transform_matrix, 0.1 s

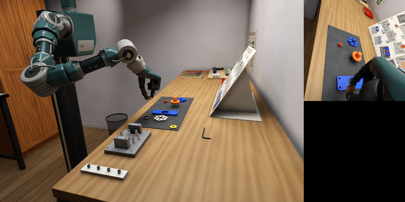R 530 -151 94, 0 1 -100, 48 88 1, 5, tips 15 33 124, 16 61 126, 6 44 67, -10 41 60, -22 41 54. Base. Camera 832 -896 318, -35 89 -30, 94 35 -6
matrix: -0.876 0.482 -0.002 0.530 0.482 0.876 0.008 -0.151 0.005 0.006 -1.000 0.094; gripper: 0.005; thumb: 0.015 0.033 0.124; index: 0.016 0.061 0.126; middle: 0.006 0.044 0.067; ring: -0.010 0.041 0.060; little: -0.022 0.041 0.054
base: 0.000 0.000 0.000

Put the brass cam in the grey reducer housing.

matrix: -0.722 0.692 0.008 0.534 0.692 0.722 0.007 -0.206 -0.001 0.011 -1.000 0.094; gripper: 0.000; thumb: 0.015 0.038 0.123; index: 0.016 0.056 0.125; middle: 0.006 0.044 0.066; ring: -0.010 0.042 0.059; little: -0.021 0.041 0.053
